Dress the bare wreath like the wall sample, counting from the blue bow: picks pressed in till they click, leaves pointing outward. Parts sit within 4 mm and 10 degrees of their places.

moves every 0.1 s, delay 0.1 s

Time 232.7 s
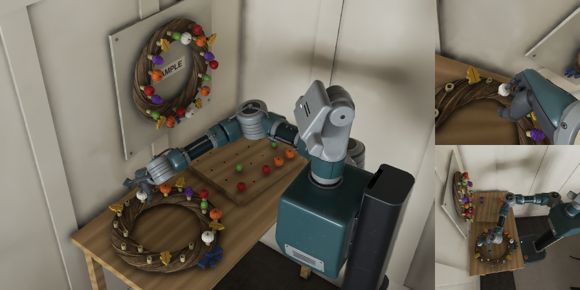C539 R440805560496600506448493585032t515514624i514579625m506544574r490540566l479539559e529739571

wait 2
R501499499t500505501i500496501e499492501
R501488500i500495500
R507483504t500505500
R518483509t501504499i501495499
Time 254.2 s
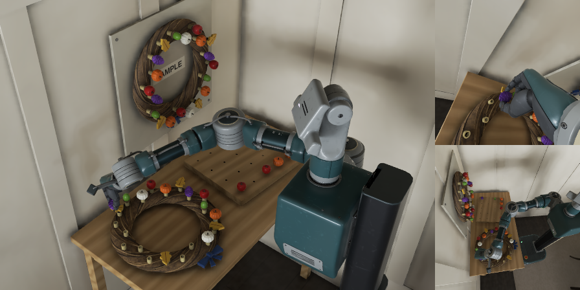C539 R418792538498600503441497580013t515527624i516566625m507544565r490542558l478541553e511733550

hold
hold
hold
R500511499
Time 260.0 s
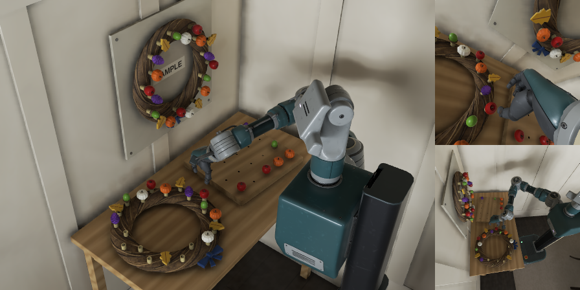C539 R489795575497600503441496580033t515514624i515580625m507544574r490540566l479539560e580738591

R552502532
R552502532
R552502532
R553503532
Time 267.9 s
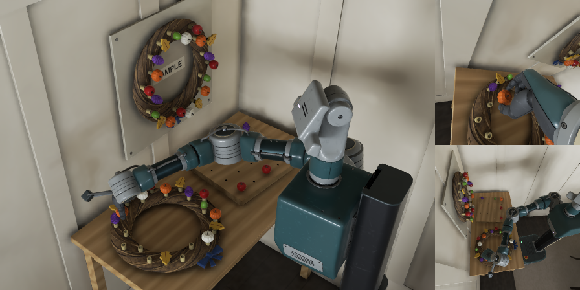C539 R426793530499600504472496596021t515521624i515571625m507545565r490542558l478541553e509741543

R501505499
R501503499
hold
hold
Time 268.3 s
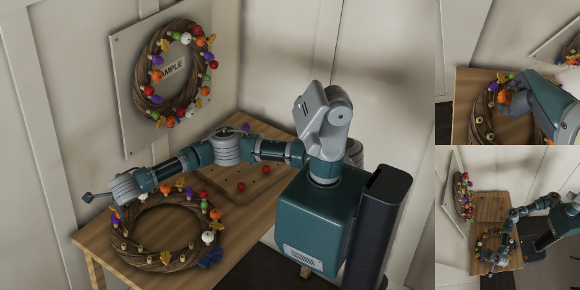C539 R426794530499600504472496596021t515521624i515571625m507545565r490542558l478541553e509742543

hold
hold
hold
R501501500
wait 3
R502510498
R503520496
R503524496
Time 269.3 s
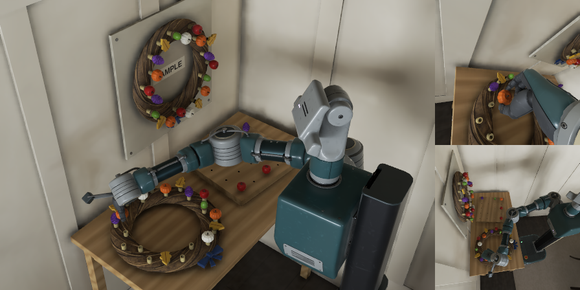C539 R426796530499600504472496596021t515521624i515571625m507545565r490542558l478541553e509743543

R502521497
R501517498
R501513499
R501509499
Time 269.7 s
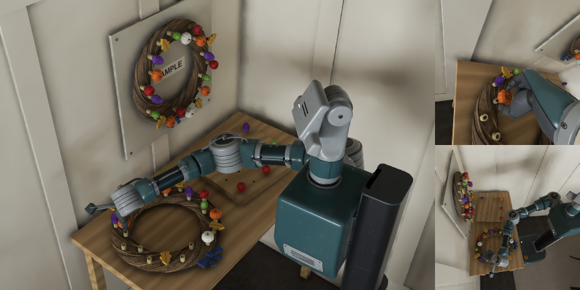C539 R427805529499600504472496596021t515521624i515571625m507545565r490542558l478541553e509748541

R501507499
R501505499
hold
hold
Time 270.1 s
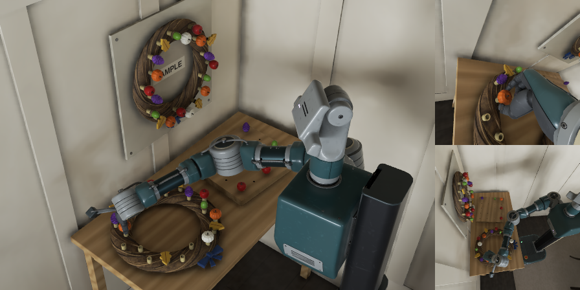C539 R427808529499600504472496596021t515521624i515571625m507545565r490542558l478541553e510749540

hold
R501503500t500503500i501497500
R501505500t501500500i500499500
R501505500t500499500i500501500
R500503499t500498500i500502500
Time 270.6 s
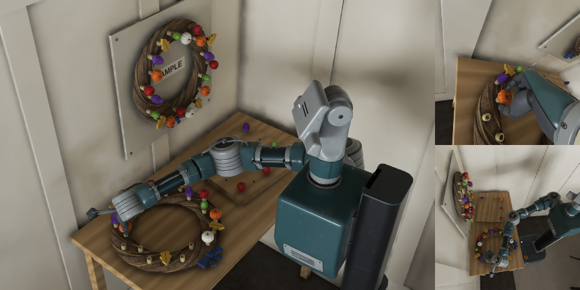C539 R427809529499600504472496596022t515521624i515571625m507545565r490542558l478541553e510750540

Rt500498500i500503500
R501498499t500497500i500503500
R501492498t500495500i500506500m500499503r500500502l500500502e498491502
R502486496m500499505r500499504l500500503
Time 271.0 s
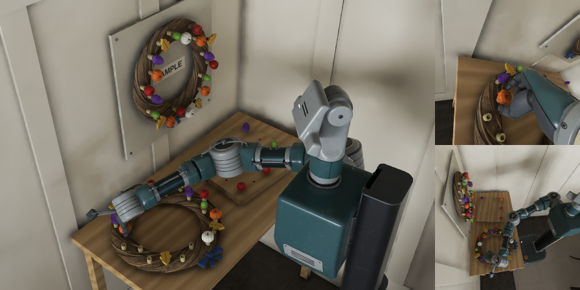C539 R427809529499600504472496596026t515518624i515574625m507545565r490542558l478541553e510750540

R503485491500500499500m500500506r500499504
R505486487m500500505r500499505l500500503
R506492483t500499500i500501500m500500504r500499503
R505499484
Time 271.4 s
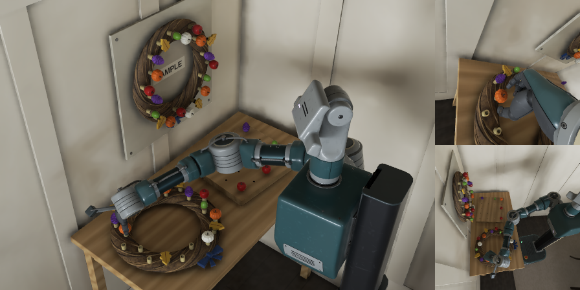C539 R428803525499600504472496596032t515515624i515579625m507544572r491540563l478540556e509747540

R504505488r500500501l501499502
R502509493
R502510497
R501509499
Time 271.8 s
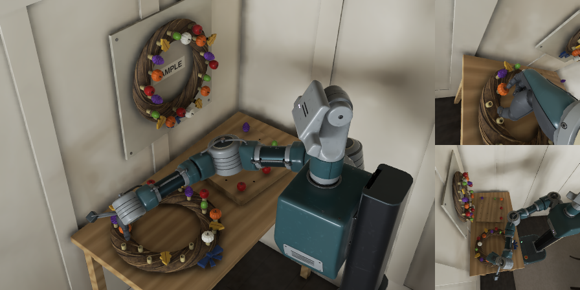C539 R429804521499600504472496596032t515514624i515580625m506544574r491540565l479540559e508748538

R501510500
R501511500
hold
Ri501500501
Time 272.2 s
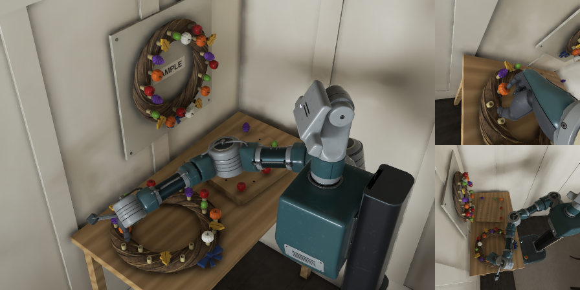C539 R429805521498600506472494596032t515514624i514579624m506544574r491540565l479539559e508749538

hold
Ri501500502
R501508499t500503500i501498501
R501498499t500505499i501496500
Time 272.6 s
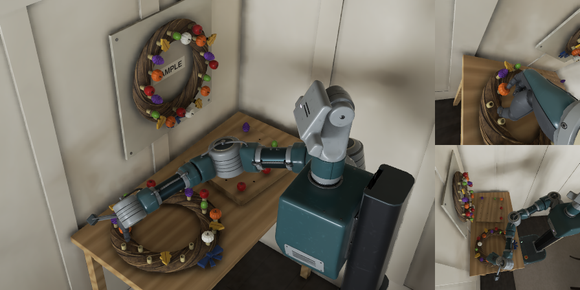C539 R429805521498600506472494596032t515514624i514579625m506544574r491540565l479539559e508749538

R502488500498499499500t501515498i502486498m500500498r499501498l500500499
R509483505t502523495i503476495m500500497r500500497l500500497e505486519
R520483512499498500500t500497501i500502501m500500501r500500501l500500501e511488530
R534489521499495500500t499489502r500500502e522493545
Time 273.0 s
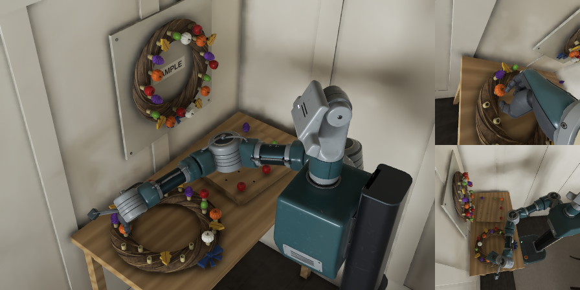C539 R431800522499600505471495596006t516531622i517562622m507544572r490540563l479540557e509746541

R544492529500491500500m500500502r500500502l500500502
R551495534500487500500i499505500r500500501
R554497536499484499500
R555499536499484499500e558491555
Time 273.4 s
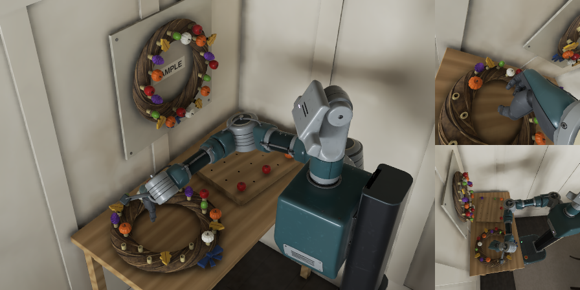C539 R450797534498600504457495590028t515517625i515576626m507544574r490540566l479539559e522745562

R555500535500484500500e562487549
R554500534500484500500e568488543
R554501534500483499500e573488536
R553500534499484499500e580486530
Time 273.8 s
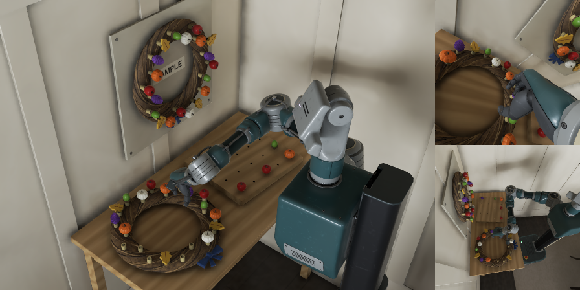C539 R473797550497600503437495578028t515517625i515577625m507544574r490540566l479539559e549741583

R553501534499484500500e584485521
R553502534500484500500e588486512
R553503534500484500500e589485502
R553504534499484500500
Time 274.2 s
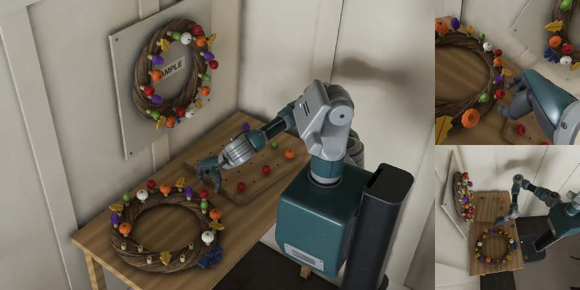C539 R495797565497600503420496560028t515517625i515577625m507544574r490540566l479539559e583736592

R551504534499484500500
R547506530500484500500
R539508526500486501500
R526512517500489501500
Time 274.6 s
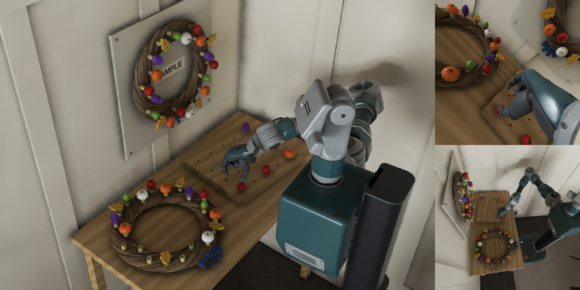C539 R516799579497600502409496540028t515517625i515577625m507544574r490540566l479539559e617730586

R514514509500493500500
R505513502
R501510500500499500500
R500507499
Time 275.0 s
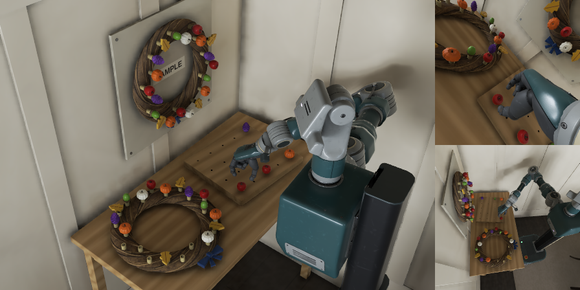C539 R522804583496600501405496532028t515517625i515577625m507544574r490540566l479539559e625729582

hold
R500502498
hold
hold
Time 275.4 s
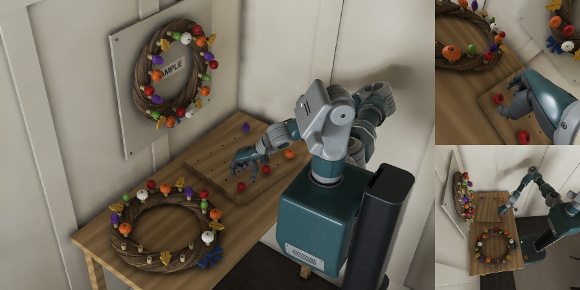C539 R522806583496600501405496532028t515517625i515577625m507544574r490540566l479539559e625729582

hold
hold
hold
R500501498
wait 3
R499509499
R499517499
R499520499
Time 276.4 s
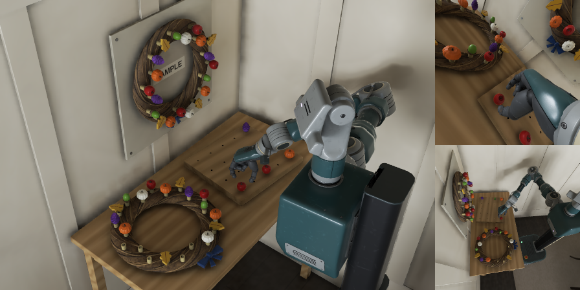C539 R522807583496600501405496532028t515517625i515577625m507544574r490540566l479539559e624730582

R499517499
R499512499
R500508499
R501504499
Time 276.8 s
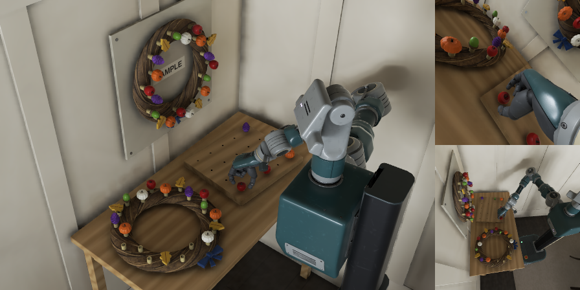C539 R521814583496600501405496532028t515517625i515577625m507544574r490540566l479539559e621731584

hold
hold
R500501498t500507500i500494500
Ri500490500
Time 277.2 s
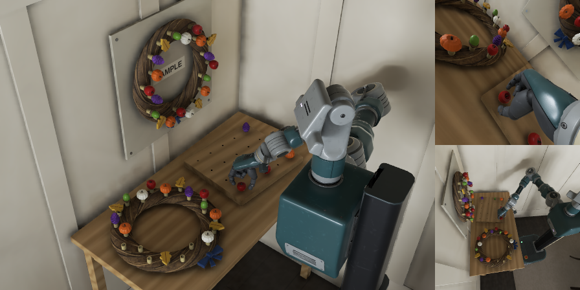C539 R521815583496600501405496532028t515517625i515577625m507544574r490540566l479539559e621732584

Rt500507500i500495500
Rt500505500i500495500
Rt500502499
Rt500506499i501492499m500500498r500500498l500500498
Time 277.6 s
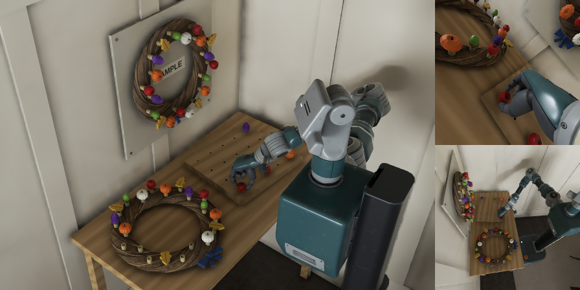C539 R521815583496600501405496532017t515524625i515569626m507544574r490540566l479539559e621732584

Rm500500497r500500497
Rt501506499i501493498m500500497l501500497
Rt501507499m500500497r500500497
Rm500500497r500500497l501501498
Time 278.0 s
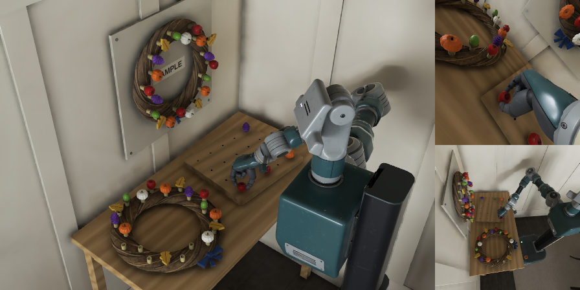C539 R521815583496600501405496532015t515525624i515567625m507544571r490540563l479539557e621732584

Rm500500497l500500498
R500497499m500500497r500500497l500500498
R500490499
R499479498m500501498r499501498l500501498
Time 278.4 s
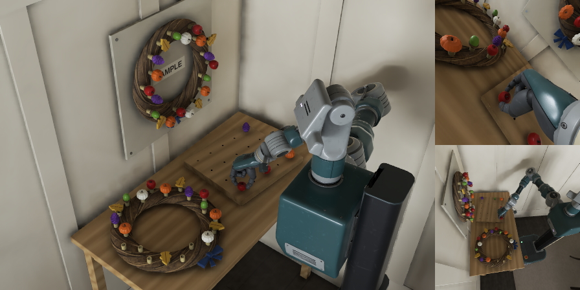C539 R521814583496600501405496532015t515525624i515567625m507544567r491540560l479540554e621732584

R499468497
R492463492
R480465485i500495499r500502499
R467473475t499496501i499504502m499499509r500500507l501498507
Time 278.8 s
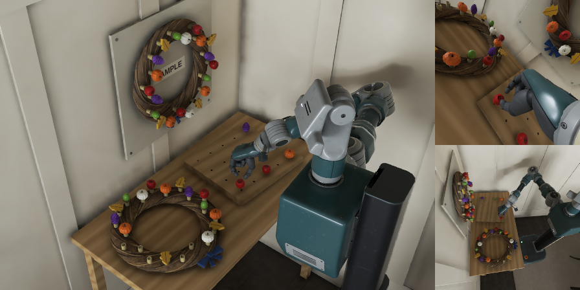C539 R519800581496600501405495532007t516531624i516562624m507545566r490541559l478541553e624729582

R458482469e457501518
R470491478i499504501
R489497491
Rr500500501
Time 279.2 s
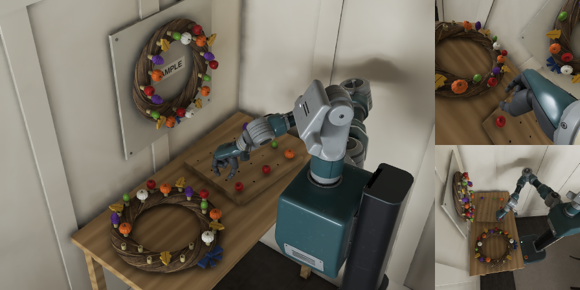C539 R505793572496600501405496532012t515527625i515567626m506543574r490541565l479539560e609730588

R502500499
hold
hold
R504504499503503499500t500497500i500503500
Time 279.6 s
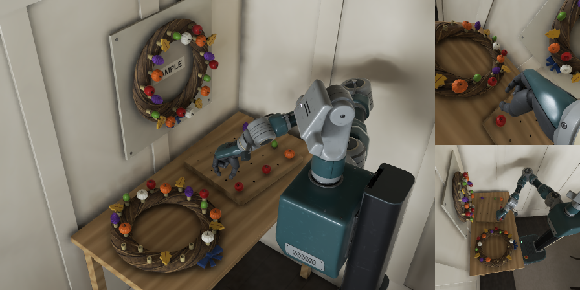C539 R506793572496600501405496532013t515527625i515567625m506543574r490541566l479539560e610730588

R508508500507506497500t500491500i500509500
R510511500513511494500t500488500i500512500
R509511501518515491500i500509500
R509511501521516489500
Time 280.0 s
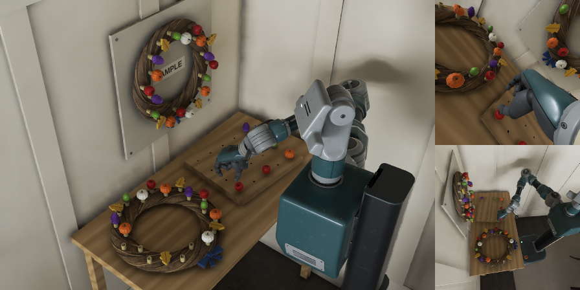C539 R509796573503599514409496542027t515518625i515576626m506544575r490541566l479539560e607731589

R509512501520516489500
R509512501515513491500
R509511502510509493500
R508510502
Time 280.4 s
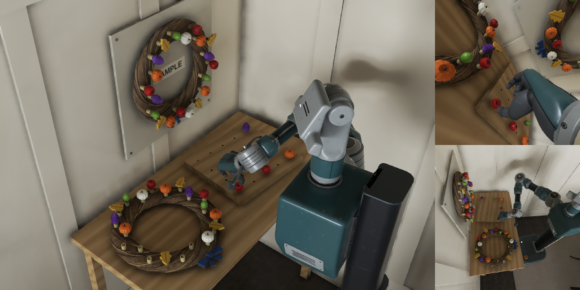C539 R513800575520592534420496559031t515515625i515579625m506544575r490541566l479539560e590736591

R505508502
R503505501
R501503500
R500502499
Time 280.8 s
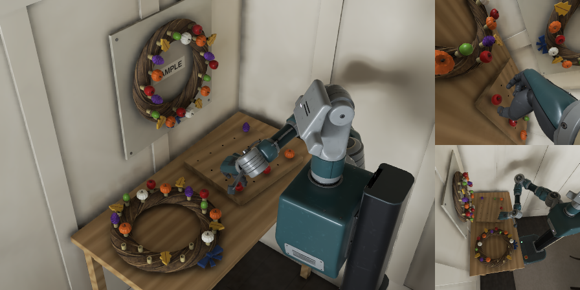C539 R515803576523590536421496561031t515515625i515579625m506544575r490541566l479539560e589738591

hold
hold
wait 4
R501507502500503500500e498497500
R502514505501506500500
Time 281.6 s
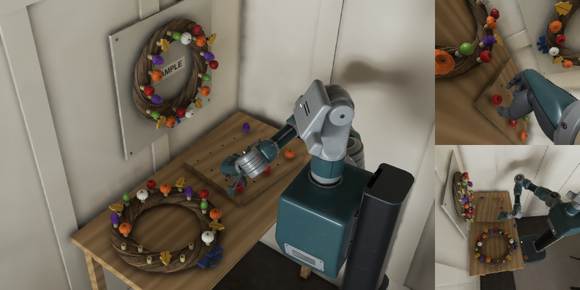C539 R515803576523590536421496561031t515515625i515579625m506544575r490541566l479539560e589738591

R503517506501505500500
R504516505
R505514504
R504512504500500500500
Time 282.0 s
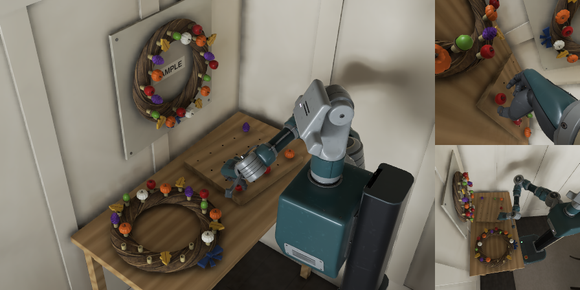C539 R516809579525590535424496565031t515515625i515579625m506544575r490541566l479539560e588740591

R503510502
R502506501
R501503500
hold
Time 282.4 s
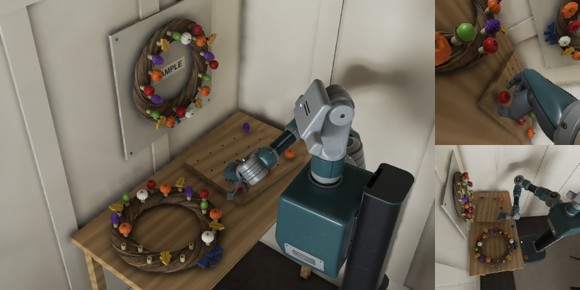C539 R518813580526590535424496565031t515515625i515579625m506544575r490541566l479539560e589741591

hold
hold
Rt500507500i500494500
Rt500512500i500489500
Rt500505500i500497500m500500499l500500499
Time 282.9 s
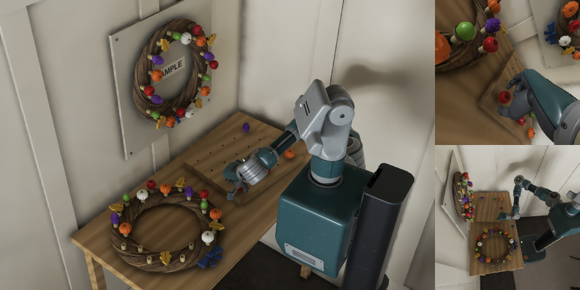C539 R518814580525590535424496565027t515518625i515576626m506544575r490541566l479539560e589741591

Rt500508499i500494499m500500497r500500497l500500498
Rt500503500i500496500m501500500r500499500l500501500
Rt500502499i500496499
Rt500504499i500494499m500500499r500500499l500501499
